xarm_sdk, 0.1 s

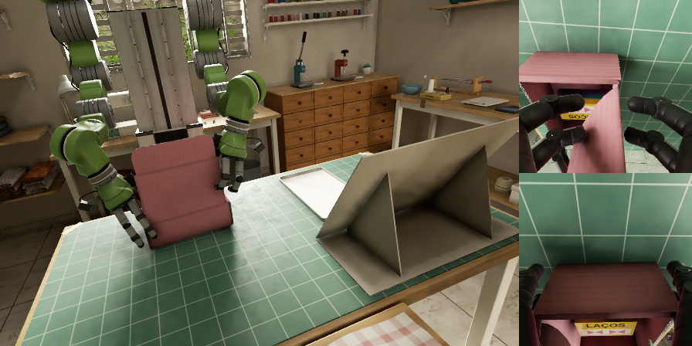R 493 -76 42, -5 34 -94, -99 -14 0, 126, tips 19 -74 147, 18 74 146, -18 78 144, -18 -76 145. L 512 132 112, 6 -40 -92, 99 14 0, 40, tips 18 28 130, 18 -28 131, -18 -27 131, -18 28 131. Base. Camera 1206 88 453, -89 19 -41, 25 96 -9
right.set_servo_cartesian([492.9, -76.1, 42.3, -180.0, 20.3, -82.1])
right.set_gripper_position(850)
right.move_thumb(18.7, -74.2, 146.8)
right.move_index(18.4, 74.4, 146.5)
right.move_middle(-18.4, 77.8, 144.1)
right.move_ring(-18.4, -76.1, 145.2)
left.set_servo_cartesian([512.1, 131.6, 111.8, 179.9, 23.8, 98.2])
left.set_gripper_position(268)
left.move_thumb(18.2, 27.9, 130.3)
left.move_index(18.4, -27.8, 130.5)
left.move_middle(-18.4, -27.5, 130.5)
left.move_ring(-18.4, 27.9, 130.8)
base.move(0.0, 0.0, 0.0)

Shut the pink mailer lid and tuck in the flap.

right.set_servo_cartesian([490.3, -75.6, 31.7, -179.4, 19.8, -81.6])
right.move_thumb(18.7, -74.4, 147.0)
right.move_index(18.4, 73.5, 146.4)
right.move_middle(-18.4, 33.9, 153.6)
right.move_ring(-18.4, -36.6, 154.4)
left.set_servo_cartesian([525.7, 114.6, 111.1, 179.9, 23.9, 98.3])
left.move_thumb(18.2, 27.5, 131.1)
left.move_index(18.4, -28.2, 130.5)
left.move_middle(-18.4, -27.7, 130.7)
left.move_ring(-18.4, 27.5, 130.7)
base.move(0.1, 0.0, 0.0)
